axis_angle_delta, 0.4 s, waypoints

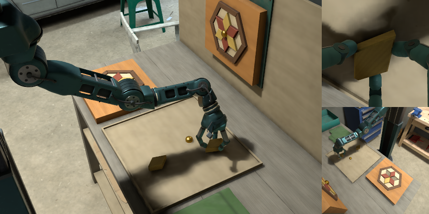R 644 -137 45, 0 0 -100, -31 95 0, 50, tips 0 -36 152, 28 16 151, -28 16 152. Base. Camera 43 -1060 1098, 31 72 -62, 90 -43 -6

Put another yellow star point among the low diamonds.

position: -2.0 4.9 4.5; rotation: -0.06 0.08 1.00 4.3; gripper: 3.5; thumb: 0.0 0.9 -0.3; index: -0.6 -0.5 -0.2; middle: 0.7 -0.6 -0.3
base: 0.0 0.0 0.0
